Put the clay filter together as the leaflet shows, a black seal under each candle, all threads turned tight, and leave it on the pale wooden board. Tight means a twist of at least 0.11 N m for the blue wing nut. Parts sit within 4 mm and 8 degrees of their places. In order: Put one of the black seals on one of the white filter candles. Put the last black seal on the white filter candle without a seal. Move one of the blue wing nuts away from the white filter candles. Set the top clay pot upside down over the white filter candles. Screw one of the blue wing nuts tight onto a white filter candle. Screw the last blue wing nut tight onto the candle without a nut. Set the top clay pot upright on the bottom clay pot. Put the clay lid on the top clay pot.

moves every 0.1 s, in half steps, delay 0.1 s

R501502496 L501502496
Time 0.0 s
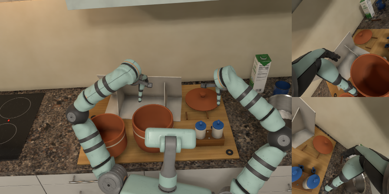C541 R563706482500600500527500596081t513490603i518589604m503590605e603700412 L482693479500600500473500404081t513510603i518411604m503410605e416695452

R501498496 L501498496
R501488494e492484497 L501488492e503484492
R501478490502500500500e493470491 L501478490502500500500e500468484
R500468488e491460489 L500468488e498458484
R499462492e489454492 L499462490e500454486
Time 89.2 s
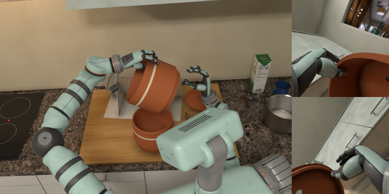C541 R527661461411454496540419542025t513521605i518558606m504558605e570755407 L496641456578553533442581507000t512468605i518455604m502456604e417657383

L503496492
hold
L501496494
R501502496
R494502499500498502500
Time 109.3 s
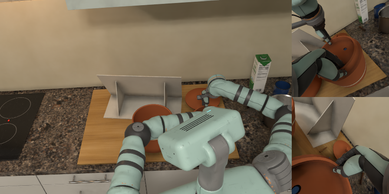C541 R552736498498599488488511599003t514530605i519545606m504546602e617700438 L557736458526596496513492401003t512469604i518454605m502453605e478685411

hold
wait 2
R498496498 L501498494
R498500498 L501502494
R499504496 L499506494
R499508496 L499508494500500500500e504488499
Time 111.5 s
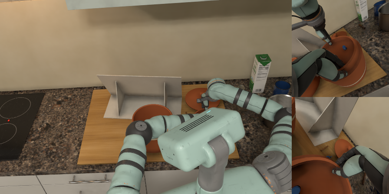C541 R552741498498599488488511599008t514527605i519547606m504548603e617702437 L557740458526596496513492401009t512471604i518450606m502450606e479683410

Rt500491499i500516499m500512502 Lt500508500i500490499m500490499
Rt499493499i500517498 Lm501492499
Rt499496500i499514499m499506502 Li500495500m501496500
Ri499502500m499501501 Lt501502500
Rt500501500i499496501m499499500
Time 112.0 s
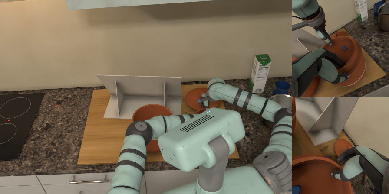C541 R552741498498599488487511599030t513520604i518564604m504560605e617703437 L557740458526596496513492401025t512479604i518441605m503441605e479683410

R499498496t500501500
R499494496m500499500 L498494498
R498486498i500498500 L498486498
R498468498 L497470496
R499456496 L493456495
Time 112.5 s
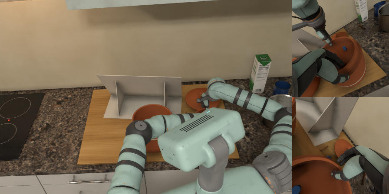C541 R552739498498599488487511599025t513520604i517558605m503558605e617701437 L557737458526596496513492401025t513479604i518441606m503442605e479681410

R499462496 L490460497
R500472498 L492474497
R500486498 L497488496
hold
hold
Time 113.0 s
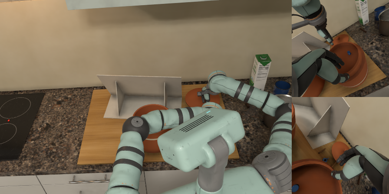C541 R552731498498599488487511599025t513520604i517558605m503558605e617697438 L556730458526596496513492401025t513479604i518441606m503442605e477677410

hold
hold
R496500497 L496502499
R496500499
hold
hold
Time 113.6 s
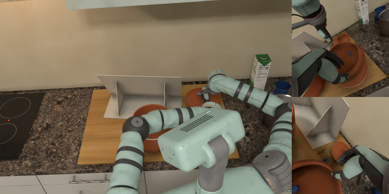C541 R552731499498599488487511599025t513520604i517558605m503558605e617697438 L556730458526596496513492401025t513479604i518441606m503442605e477677410

hold
R499496492502498500500 L485496494
R498490488502496500500 L467488490500500502500
R495480479502494500500 L444480482499500504500
R494472471502492500500 L424472478501502504500
R494470467502490500500 L411466474501502506500
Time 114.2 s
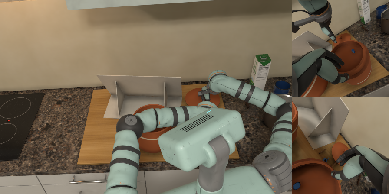C541 R552728496498599490484510598025t513520604i517558605m503558605e619695437 L547726456524597496513493401025t513479604i518441606m503442605e465672410

R494468467502490498500 L405464473499502506500
R495466465502490498500 L405466473499502506500
R497468465502490500500 L405466473501500508500
R496468467502490500500 L405466473501500508500
R497468465502490500500 L405466473499502508500
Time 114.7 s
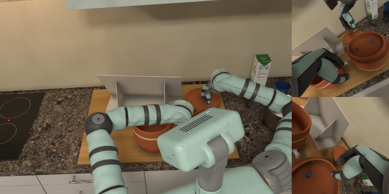C541 R551718487500600492474507596025t513520604i517558605m503558605e623690435 L520717449519598497512495401025t513479604i518441606m503442605e442664403

R497468465502490500500 L405468473499502508500
R495470465502490500500 L403468473499502506500
R495470465502490500500 L403468473499502506500
R497470465502490500500 L403468471501502508500
R499472466502490500500 L403468471501502508500
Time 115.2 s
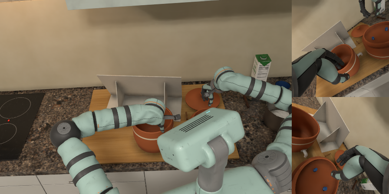C541 R550708477500600495464504593025t513520604i517558605m503558605e626684432 L491706441513599498511496401025t513479604i518441606m503442605e420659387

R499472466502488500500 L405468469499502508500
R497472465502488500500 L405468469499502508500
R497472465502490500500 L406470467501502508500
R499474466502490500500 L404472465501502506500
R499476466502490500500 L404474463501500506500
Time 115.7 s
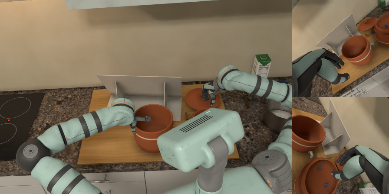C541 R549701469500600498455502589025t513520604i517558605m503558605e629680430 L468699434507600498509498400025t513479604i518441606m503442605e404658365

R499474466502488500500 L406476461501500508500
R499474466502488500500 L411480460501502508500
R500480470502492500500 L424488464501502506500
R501484476502494500500 L442494470501502506500
R500488484 L462498481
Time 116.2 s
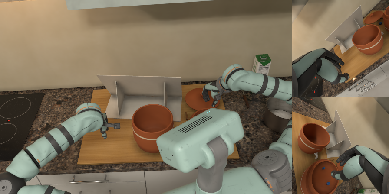C541 R549694460500600500447500585025t513520604i517558605m503558605e631676427 L444693424501600500508500400025t513479604i518441606m503442605e398659342

R501494490500498500500 L479500489
hold
L500502498
hold
hold
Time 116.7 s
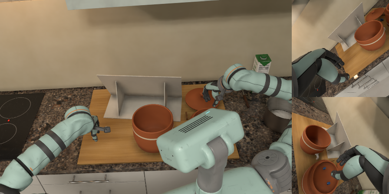C541 R549693459500600501446500584025t513520604i517558605m503558605e631675427 L440693422500600500507500400025t513479604i518441606m503442605e397660339

R501502496 L501502496
hold
hold
R502504498 L502502498
hold
hold
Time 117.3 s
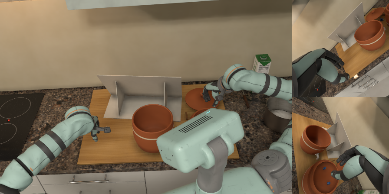C541 R549693459500600500446500584025t513520604i517558605m503558605e631675427 L440693422500600500507500400025t513479604i518441606m503442605e397660339

hold
B499498503
B497490509
B493478519
R512502498 B490467529
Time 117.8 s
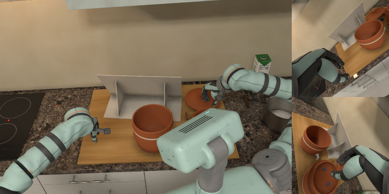C541 R549693460501600500442500582025t513520604i517558605m503558605e634675430 L441694419501600500512500401025t513479604i518441606m503442605e403660336

B487457537
B485449543
B483444548
B483441552
B483439553
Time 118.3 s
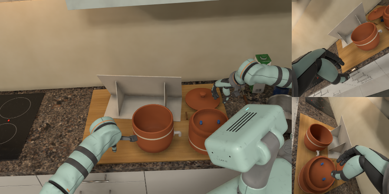C541 R561693464500600501430499571025t513520604i517558605m503558605e647675449 L461692406500600500527500404025t513479604i518441606m503442605e435660317

B483440552
B483444548
B484450544
B487457538
R462504501 B490467529
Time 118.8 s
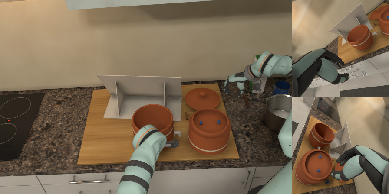C541 R572693471499600501418499557025t513520604i517558605m503558605e652675474 L485692396499600500545500411025t513479604i518441606m503442605e473661303

B493478520
B497489510
hold
hold
hold
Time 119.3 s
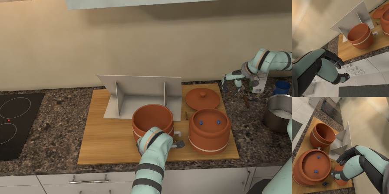C541 R571693473500600501416499555025t513520604i517558605m503558605e653675479 L486693395500600500548500412025t513479604i518441606m503442605e481661300

hold
hold
hold
hold
hold
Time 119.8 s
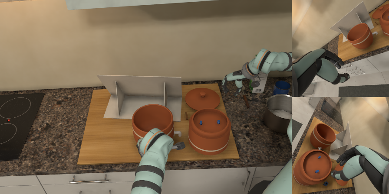C541 R571693472500600501416499555025t513520604i517558605m503558605e654675478 L486692395500600500547500412025t513479604i518441606m503442605e481661300

hold
R492502499t500499500i500501500m500501500 L494504497500500500500
R491510507500498500500t500494500i500506500m500506500
R487522520500494500500
R479540539500490500500
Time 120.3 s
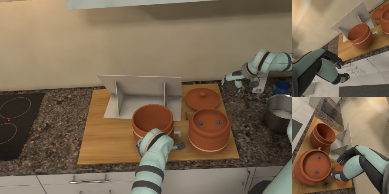C541 R570695474500600501415499553033t513516604i517562605m503562605e654677479 L486692394499600500548500412025t513479604i518441606m503442605e481661300

R472558557500486500500
R469566564500484500500
R469568568500482500500
R469570568500480500500 L494504499
R467572566500478500500
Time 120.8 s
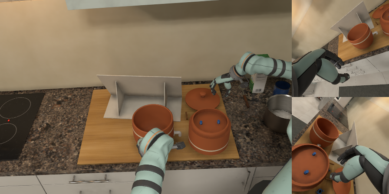C541 R564712492500600500407500538037t513515604i517564605m503564605e651692480 L486692394499600500548500412025t513479604i518441606m503442605e481661300

R467574564500476500500
R467578562500476500500
R466582558502474500500
R465584550502472500500e475558491
R466588542500472500500
